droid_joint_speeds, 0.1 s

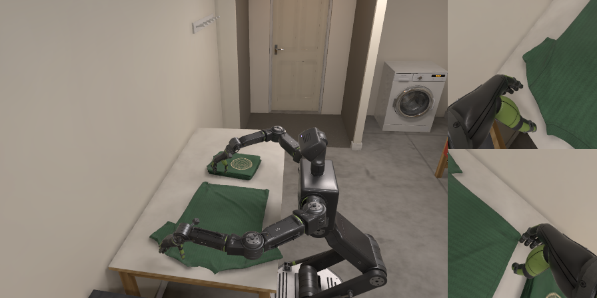R joints 105 56 -101 95 -107 63 -135, 578 -288 134, 0 0 -100, 100 0 0, 49, tips 14 15 124, 21 79 125, 4 79 125, -13 80 122, -28 82 109. L joints 85 41 -79 49 93 -59 -19, 676 339 77, -1 0 -100, -92 40 1, 87, tips 15 3 125, 21 -98 126, 4 -100 125, -13 -99 122, -28 -99 105. Torso joints 316. Base. Camera 184 1284 1201, 20 -85 -49, -98 -19 -6

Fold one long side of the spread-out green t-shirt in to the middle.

[0.04, 0.00, 0.02, -0.01, 0.04, 0.04, -0.03, 0.49, 0.000, 0.000, 0.000, 0.000, 0.000, 0.000, 0.000, 0.000, 0.000, 0.000, 0.000, 0.000, 0.000, 0.000, 0.000, 0.30, 0.24, -0.32, 0.51, 0.09, -0.04, 0.36, 0.19, -0.011, 0.114, -0.021, 0.000, -0.052, -0.012, 0.000, -0.029, -0.001, 0.000, 0.000, 0.000, 0.000, 0.000, 0.000, -0.022, 0.000, 0.000, 0.00]
